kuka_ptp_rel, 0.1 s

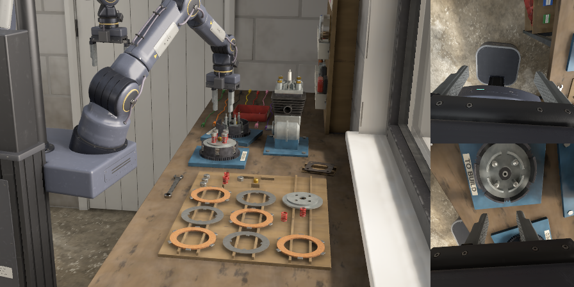R joints 7 41 -11 75 -14 59 -5, 551 -357 127, 1 0 -100, -7 -100 0, 46. L joints -47 28 -6 93 -13 74 46, 376 -20 292, 0 0 -100, 0 -100 0, 110. Torso joints 531. Base. Camera -1390 -1011 668, 90 31 -31, 33 -94 0

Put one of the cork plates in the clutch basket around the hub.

R: PTP_REL {A1 0.57, A2 -3.21, A3 -0.34, A4 5.43, A5 -0.70, A6 -2.69, A7 -0.96}
R: GRIP(79.1)
